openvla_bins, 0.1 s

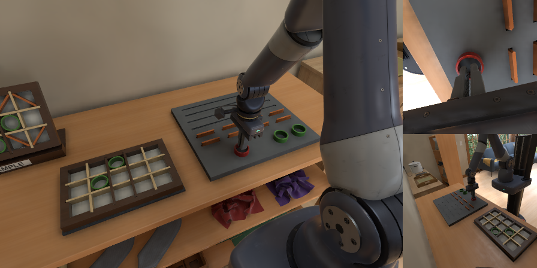R 134 33 767, 0 73 69, -40 -63 66, 6. Base. Camera 605, 0 -73 -68

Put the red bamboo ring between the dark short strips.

128 130 131 128 128 128 19 128 128 128
